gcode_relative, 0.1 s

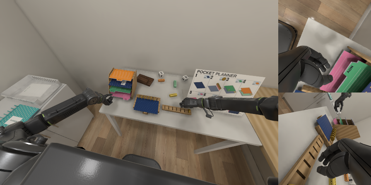R 540 -236 863, 32 12 -94, -2 99 12, 9, tips 12 29 105, 20 50 106, 5 51 106, -8 34 55, -18 33 50. L 495 308 900, 88 -32 -35, 33 -13 94, 14, tips 13 -26 104, 20 -53 105, 5 -53 105, -9 -34 55, -18 -33 50. Base. Camera 128 15 1467, 61 13 -78, 20 -98 0

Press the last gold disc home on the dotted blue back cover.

T1 G91 G1 X-1.7 Y-10.9 Z-1.0 A0.1 B-0.1 C0.1 S8.6
T2 G91 G1 X0.0 Y0.0 Z0.0 A0.0 B0.0 C0.0 S13.9
